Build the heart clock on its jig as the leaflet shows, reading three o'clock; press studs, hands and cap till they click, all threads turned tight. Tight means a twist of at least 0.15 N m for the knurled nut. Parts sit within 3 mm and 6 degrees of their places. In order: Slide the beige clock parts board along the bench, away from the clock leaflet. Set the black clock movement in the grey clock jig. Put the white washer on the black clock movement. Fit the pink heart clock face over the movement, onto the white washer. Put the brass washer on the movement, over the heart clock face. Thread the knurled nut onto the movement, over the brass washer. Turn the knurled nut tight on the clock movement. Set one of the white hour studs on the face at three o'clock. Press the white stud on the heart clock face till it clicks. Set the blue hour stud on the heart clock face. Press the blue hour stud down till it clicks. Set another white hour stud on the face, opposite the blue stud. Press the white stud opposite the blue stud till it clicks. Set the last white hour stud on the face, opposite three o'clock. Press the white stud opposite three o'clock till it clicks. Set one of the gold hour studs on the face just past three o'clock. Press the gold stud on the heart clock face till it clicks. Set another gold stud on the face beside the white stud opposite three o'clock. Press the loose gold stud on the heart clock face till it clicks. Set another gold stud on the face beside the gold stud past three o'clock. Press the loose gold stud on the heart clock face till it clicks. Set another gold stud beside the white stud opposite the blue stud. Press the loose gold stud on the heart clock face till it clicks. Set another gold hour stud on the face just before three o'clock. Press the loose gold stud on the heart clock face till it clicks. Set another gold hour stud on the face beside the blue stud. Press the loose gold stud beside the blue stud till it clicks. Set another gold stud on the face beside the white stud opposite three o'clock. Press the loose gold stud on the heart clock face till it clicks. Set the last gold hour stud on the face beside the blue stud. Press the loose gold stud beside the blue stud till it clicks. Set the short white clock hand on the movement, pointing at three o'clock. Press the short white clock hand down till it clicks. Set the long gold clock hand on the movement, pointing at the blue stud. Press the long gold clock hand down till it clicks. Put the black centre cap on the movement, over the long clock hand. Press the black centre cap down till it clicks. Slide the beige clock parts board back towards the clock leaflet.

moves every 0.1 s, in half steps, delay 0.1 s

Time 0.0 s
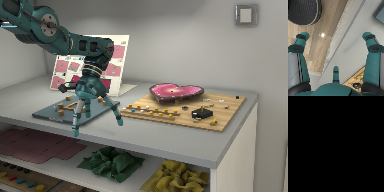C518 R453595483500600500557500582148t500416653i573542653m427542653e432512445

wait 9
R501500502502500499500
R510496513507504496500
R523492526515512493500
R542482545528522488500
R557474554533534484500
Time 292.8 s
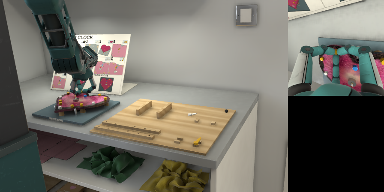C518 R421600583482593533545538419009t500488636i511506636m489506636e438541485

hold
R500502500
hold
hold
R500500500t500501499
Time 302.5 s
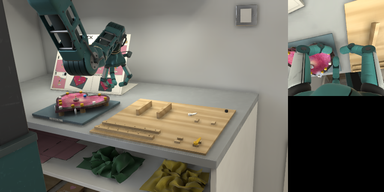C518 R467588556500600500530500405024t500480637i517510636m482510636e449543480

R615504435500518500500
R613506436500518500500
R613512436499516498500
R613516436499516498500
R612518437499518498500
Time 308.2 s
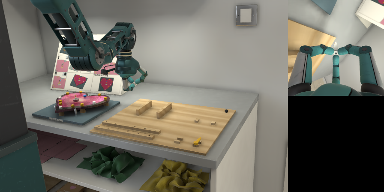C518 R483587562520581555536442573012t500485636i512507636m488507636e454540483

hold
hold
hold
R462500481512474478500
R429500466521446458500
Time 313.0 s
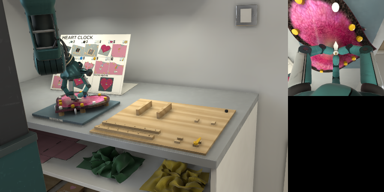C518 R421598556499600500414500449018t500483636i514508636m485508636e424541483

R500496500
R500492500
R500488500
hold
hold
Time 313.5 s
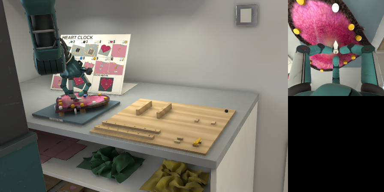C518 R421596556499600500414500450023t500480636i517510637m483510637e424541483

hold
R500498500t500506500i495497500m505497500
R500496500
R500496500
Rt500504500i495497499m505497499
R500502500t500504501i495497500m505497500
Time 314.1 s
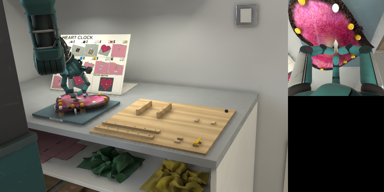C518 R421595556499600500414500449013t500486636i513507637m487507637e424541483

R500506500t500504500
R502512499t500504500i496498500m504497500
R501518497497500499500t500505500i495497500m505497500
R501524494t500505500
R502534492496500500500t500504497i493496495m506496495
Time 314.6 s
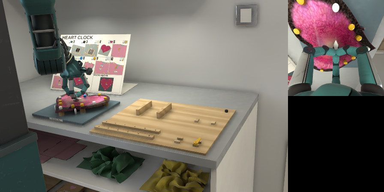C518 R421597556500600500414500449001t500491636i508504637m493504637e424541484

R502536492t500513488i482489482m518490482
Rt500521480i473485468m527485468
R501518494497500499500t500522480i473484467m528484467
R501506497
R502504499
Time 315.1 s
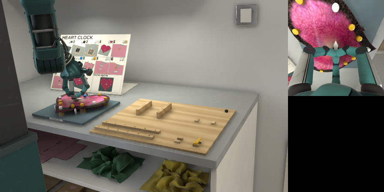C518 R421597556499600500414500449000t500493634i506504634m493504634e424541484

R501504497500502500500m528484466
hold
hold
R500504500t500517484i477487475m523487475
Rt500506495i491495493m509495493
R501502502t500499500i500500501m500500501
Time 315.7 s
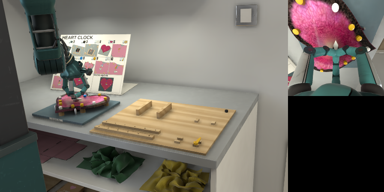C518 R421597556499600500413499450000t500493635i506504635m494504635e424541483

Rt500498500i501501500m499501500
R500500500t500498500i502501500m498501500
Rt500498500i502501500m497501500
R500498500t500494500i505503500m495503500
R500496500t500490500i509505500m491505500
R500494500i508505501
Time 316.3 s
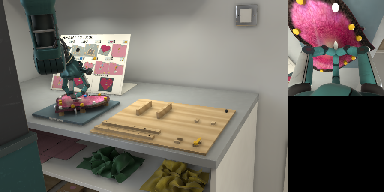C518 R421597556499600500413499450005t500489636i509505635m491505636e424541484

R500492500t500495501m495503501
hold
hold
hold
R502484499t500498500i503501500m497502500
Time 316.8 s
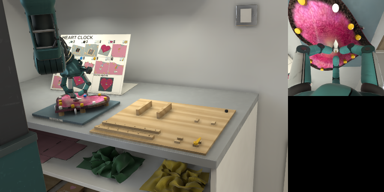C518 R421595556499600500413499450023t500480637i517510636m483510636e424541484

R506470494
R527462476
R555462452500504500500
R579470430500508500500
R594482416500508500500
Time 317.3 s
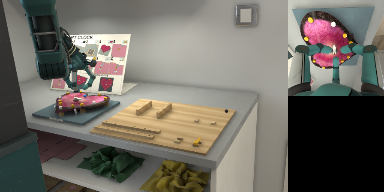C518 R429587549499600500412500452028t500478637i519511636m480511637e427544479

R599490413500508500500
R599494413499510498500
R599500413499512498500
R598504415499512498500
R598506415499514498500
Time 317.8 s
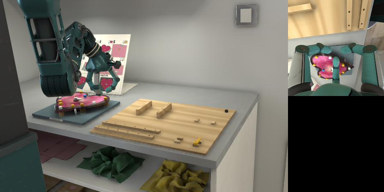C518 R457585524499600501408499460028t500478637i519511636m480511637e437551458

R597510414499514498500
R597514414499514498500
R598516415499516498500
R598518415499516498500
R596522416499516498500
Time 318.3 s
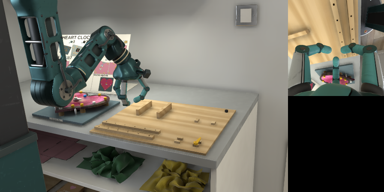C518 R484588501499600501404499474028t500478637i519511636m480511637e437552442

R598524415499516498500
R598524415499516498500
R598524415499514498500
R598526415499514498500
R597526418499512498500
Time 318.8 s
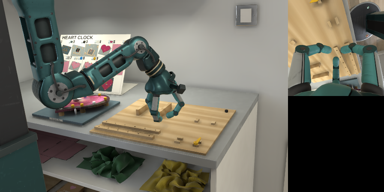C518 R507594479499600501401499486028t500478637i519511636m480511637e437552442

R593524423498512497500
R576518436498508497500
R552512456499506498500
R532508475
R516504488
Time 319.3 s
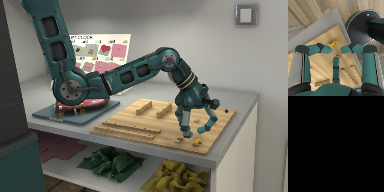C518 R529599460499600500400499496028t500478637i519511636m480511637e448552445

R508500495
R506500499
hold
hold
hold
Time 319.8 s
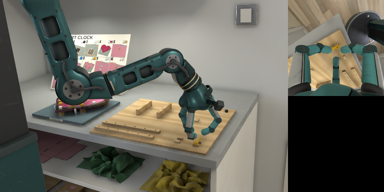C518 R531600458500600500400500496028t500478637i519511636m480511637e450551445

hold
R499514498
R499526498
R499528498500502500500
R500524500
R500518500
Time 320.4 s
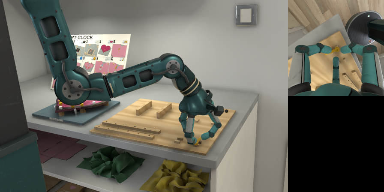C518 R531604458500600500400500497028t500478637i519511636m480511637e449551445

R500512500
R500506500
hold
R500502500
hold
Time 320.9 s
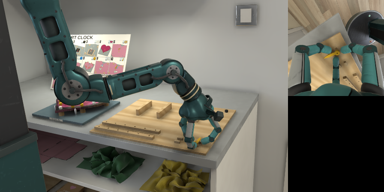C518 R531607458500600500400500497028t500478637i519511636m480511637e449551445

hold
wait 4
Rt500506500i496498500m504497500
hold
Ri496498500m504497500
Rt500504500i496498500m504497500
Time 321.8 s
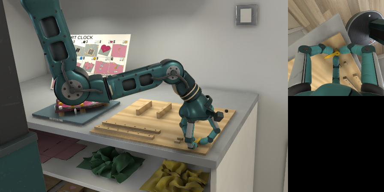C518 R531607458500600500400500497020t500483637i516510636m484509637e449551444

Rt500504500i496498500m504497500
Ri496498500m504497500
Rt500504500i496498500m505497500
Rt500500499i499500499m501499499
hold
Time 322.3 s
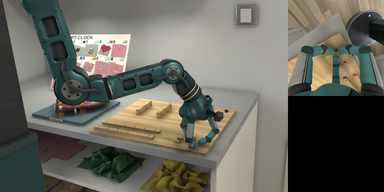C518 R531607458500600500400500497011t500487637i513507637m488507637e449551444

hold
hold
hold
R500488500
R497474502
R483456515
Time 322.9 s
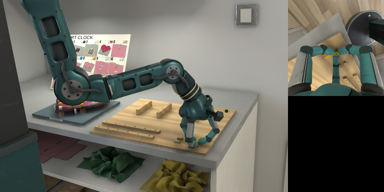C518 R531606458500600500400500497012t500487636i513507636m488507637e449551444

R463446532
R440444554
R420452571
R410460579
R409468580
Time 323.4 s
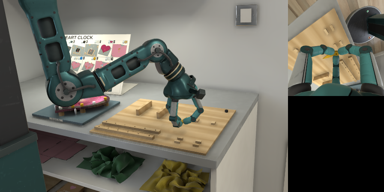C518 R519593469501600500400501497012t500487636i513507636m488507637e442552444

R408474583
R408478583
R406482584
R405486585
R406490587
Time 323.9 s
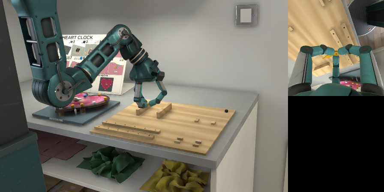C518 R493586492501600500400501497012t500487636i513507636m488507637e437552443

R406494587
R405498585499502503500
R405500585
R405504585
R405506585
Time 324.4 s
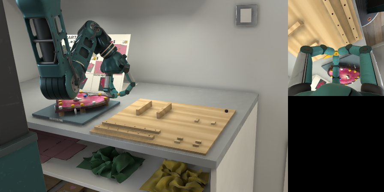C518 R467584515501600500400501498012t500487636i513507636m488507637e439551455

R405506585
R405508585
R406512584
R406514584
R410518582
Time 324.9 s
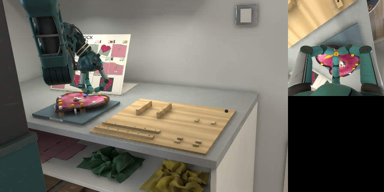C518 R441586538500600499400500498012t500487636i513507636m488507637e432546475

R416520573
R438522552
R462522533
R483518515
R496512505
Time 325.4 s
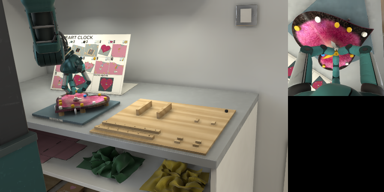C518 R422592555500600499400500498012t500487636i513507636m488507636e422535492

R502508499
R502504499
hold
hold
hold
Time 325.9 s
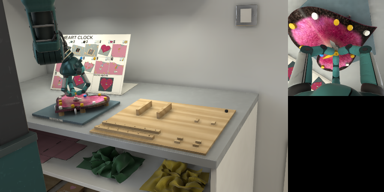C518 R421594556500600500400500498012t500487636i513507636m488507636e422535492

hold
R500500500
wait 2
R500502500500498500500
R503504501500496500500
R502508499
R502510499
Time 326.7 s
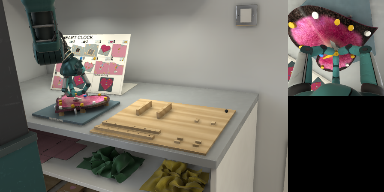C518 R422595556500600500400500496012t500487636i513507636m488507636e422535492

hold
hold
hold
R500504500
R500506500t500497500i502501500m498501500
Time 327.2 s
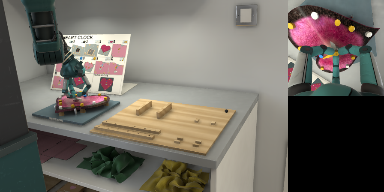C518 R422596556500600500400500496012t500487636i513507636m488507636e422535492

Rt500495500i504502500m496502500
Rt500494500m496503500
R500498500
R500496500
R500490500
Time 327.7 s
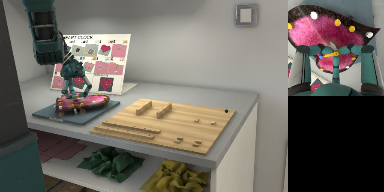C518 R422596556500600500400500496022t500480636i516509636m484510636e422535492

R500484500
R500488500
hold
hold
R500504500500504500500
R499510498500510500500
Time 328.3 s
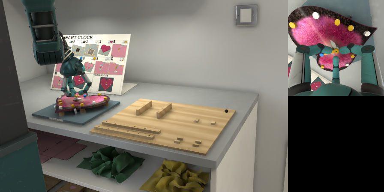C518 R422594556500600500400500496023t500480636i517510636m483510637e422535492

R499510498500512500500
R498506501500512500500
R500504500
R500504500
hold
